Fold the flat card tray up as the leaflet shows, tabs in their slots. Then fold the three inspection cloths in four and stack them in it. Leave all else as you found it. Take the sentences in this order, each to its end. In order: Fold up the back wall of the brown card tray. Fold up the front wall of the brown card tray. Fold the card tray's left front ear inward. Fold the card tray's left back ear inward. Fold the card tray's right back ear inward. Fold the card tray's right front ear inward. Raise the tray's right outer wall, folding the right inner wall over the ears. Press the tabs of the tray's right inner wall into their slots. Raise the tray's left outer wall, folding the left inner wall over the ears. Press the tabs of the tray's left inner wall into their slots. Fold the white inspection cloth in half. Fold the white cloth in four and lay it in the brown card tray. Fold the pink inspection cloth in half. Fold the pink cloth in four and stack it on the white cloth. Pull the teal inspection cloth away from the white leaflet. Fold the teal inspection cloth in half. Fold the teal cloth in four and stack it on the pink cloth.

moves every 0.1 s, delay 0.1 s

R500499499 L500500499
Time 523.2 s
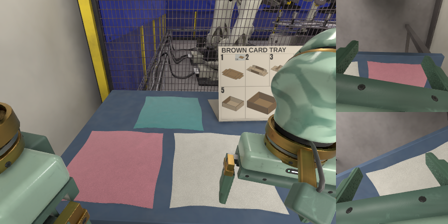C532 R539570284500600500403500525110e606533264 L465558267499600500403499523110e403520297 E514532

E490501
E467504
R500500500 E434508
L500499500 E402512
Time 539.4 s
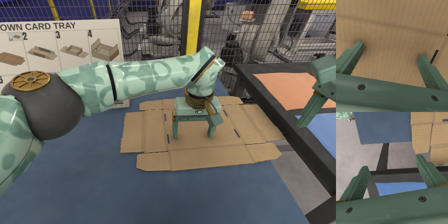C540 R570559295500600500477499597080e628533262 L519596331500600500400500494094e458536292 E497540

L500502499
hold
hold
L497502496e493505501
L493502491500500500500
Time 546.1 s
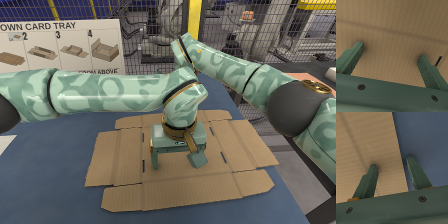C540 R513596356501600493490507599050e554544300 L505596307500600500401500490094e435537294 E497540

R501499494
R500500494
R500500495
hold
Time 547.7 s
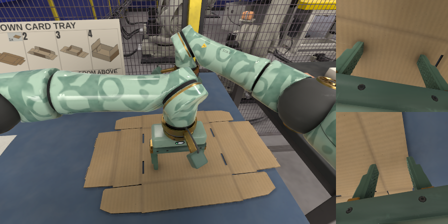C540 R513590352501600492490508599050e559543301 L505596307500600500401500490094e435537294 E497540

R500493497
R500494496
R501495496
R501496498
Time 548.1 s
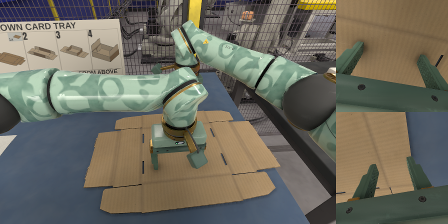C540 R513587350501600493490508599050e560541301 L505596307500600500401500490094e435537294 E497540

hold
hold
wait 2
R495502502 L499498498500498500516
R491505505 L497493496500495500500
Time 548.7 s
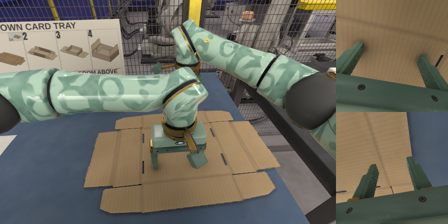C540 R514587350501600492490508599050e561541301 L505596307500600500401500490094e435537294 E497540

R489505505 L496488495501494500500
R489504505 L497488494501493500500
R489504505 L500492493500489500500
R490505505 L501497491500485499500
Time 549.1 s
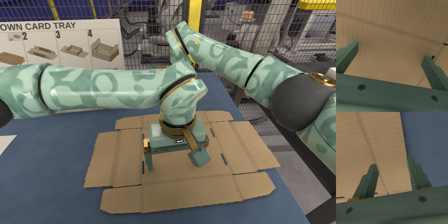C540 R509589352501600492490508599050e553541300 L504592305500600500402500481110e433535294 E497540

R494506503 L501499491500483499500
R497507500 L501499491500483500500
R499508500 L501499491500483500500e499508500
R499508500 L501499490500483500500
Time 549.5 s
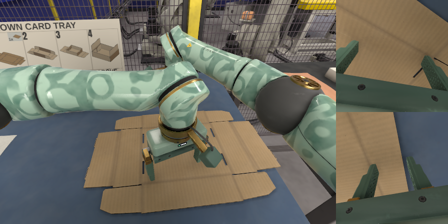C540 R506592354501600492490508599050e548542299 L504591301500600500409500457110e433536294 E497540

R499506499 L500500490501482499500
R500504499 L501500491501482499500
R500502499 L501499491500483500500
R500502499 L501499491500483500500
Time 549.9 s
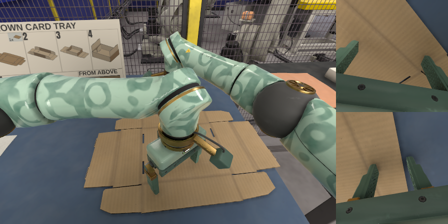C540 R506595354501600492490508599050e548544299 L505592298501600502424502434110e432539294 E497540

R500501497 L501499491500483500500
R500500495 L501499491500483500500
R501500494 L501499490501483499500
R501500494 L501499490501483499500
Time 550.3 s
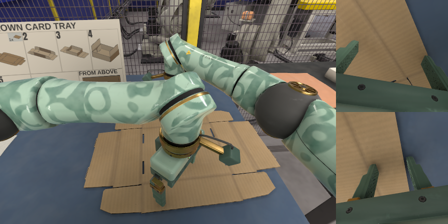C540 R506596353501600492490508599050e549545300 L505591294500600502444501417110e433541294 E497540

R501500493 L501499491500483500500
R501500492 L501499491500483500500e503509501
R501500491 L501499491500483500500
R501500491 L500499491500483500500
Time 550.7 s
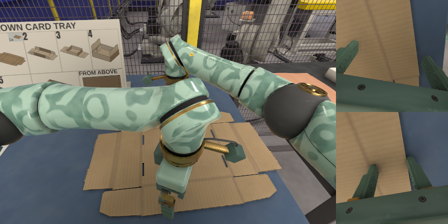C540 R506596350501600493490507599050e554546300 L505591290500600503468503405110e434543294 E497540

R501500490 L501499491501483499500
R501500490 L501499490501482499500
R500500491499500501500 L501499491500482500500
R500500492 L500500492500484500500
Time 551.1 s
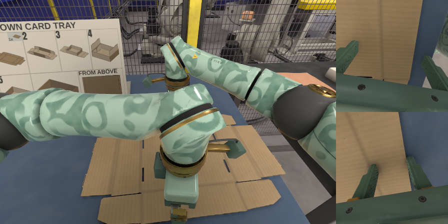C540 R507595347501600493490507599050e558546300 L506591286500600504495504400110e435546294 E497540

R501500495 L500504494500491500500
R500500497 L500507497
L500509499500500500500
L500508500
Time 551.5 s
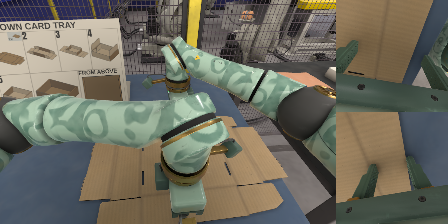C540 R507595345501600493490507599050e560547300 L506592284499600503510503401110e436548294 E497540

L500505500
hold
hold
hold
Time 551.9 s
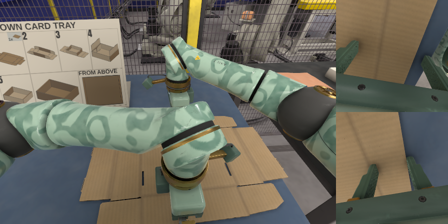C540 R507595345501600493490507599050e560547300 L506595284500600503510503401110e436550294 E497540

L500500502
L499500505
L499502505
L500503503
L500503502
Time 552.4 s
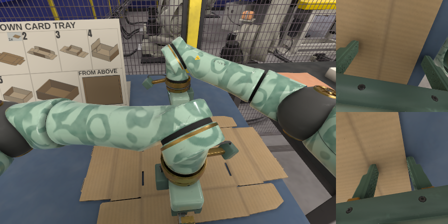C540 R507595345501600493490507599050e560547300 L505595286500600503510503401110e435550294 E497540

L500502502
L499502503
R500501498 L499501504
R500500497
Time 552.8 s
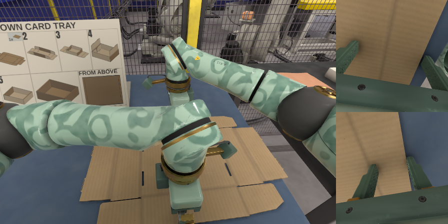C540 R507595345501600493490507599050e560547301 L505596287500600502510502401110e435550294 E497540

R500500496e501504499
R501500496e501504500
R500499496
R500497496498500500500
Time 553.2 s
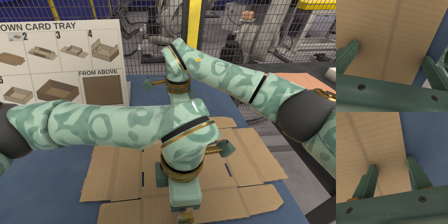C540 R507596344501600493490507599051e561548300 L505597287500600502511502401110e435550294 E497540

R500495496497500500500
R499493496496500499500
R499491496496500499500
R499490495495500500500
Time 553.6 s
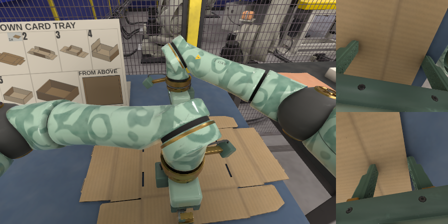C540 R507594344501600491490509599052e560547300 L505596287500600502510502401110e435550294 E497540

R500490494494500500500 L500501502
R500489494494500500500
R499489493494500500500
R499489492494500499500
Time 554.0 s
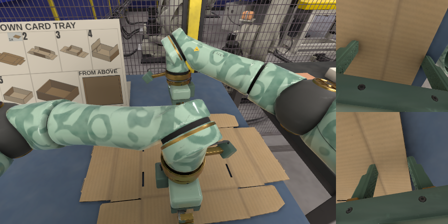C540 R508590343502599485490515598052e558543301 L505596287500600503510503401110e435550294 E497540

R499490491494499499500
R499491490494499500500
R499492490495500500500
R499496491
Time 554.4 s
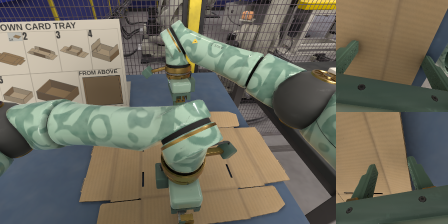C540 R508586342503598479490521597053e555540300 L505596287499600503510503401110e435550294 E497540

R501498497
hold
hold
R499503505502500500500
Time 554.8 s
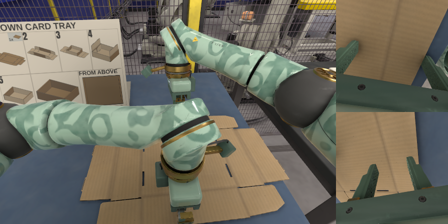C540 R507585340503597476490524597050e556539300 L505596287500600502510502401110e435550294 E497540

R499507511505500501500
R499508513506500501500
R499508512505500500500
R499509508505500500500
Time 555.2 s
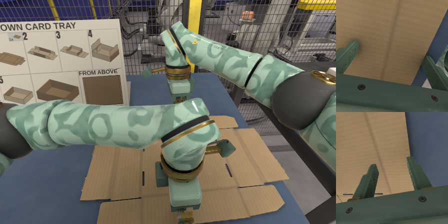C540 R507588344502598482490518598050e555541300 L505596287500600502510502401110e435550294 E497540

R499510503504500501500
R500511501504500501500
R500511501
R500508499502500500500
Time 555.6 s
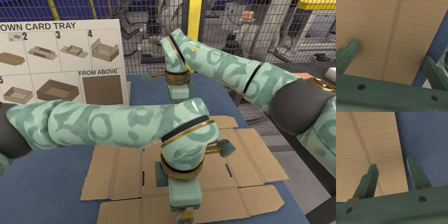C540 R507592346501599488490512599050e556544301 L505596287500600502510502401110e435550294 E497540

R500506497
R500503496
R500501494
R501500493
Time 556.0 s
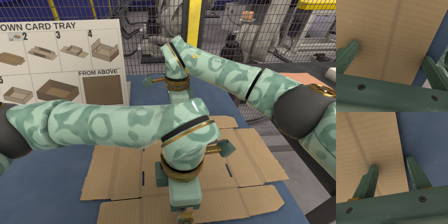C540 R507595345501599490490510599050e558546301 L505596287500600502510502401110e435550294 E497540

R501500493
R500499493
R500498492498499500500
R499494492496499500500
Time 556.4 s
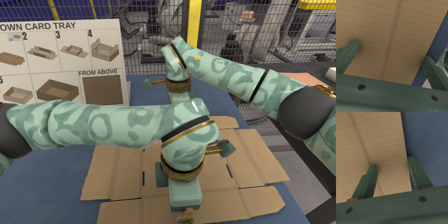C540 R507595343501600491490509599052e561547300 L505596287500600502510502401110e435550294 E497540

R499490492494500500500
R499489492493500500500
R500488491492500499500
R500488490491499499500
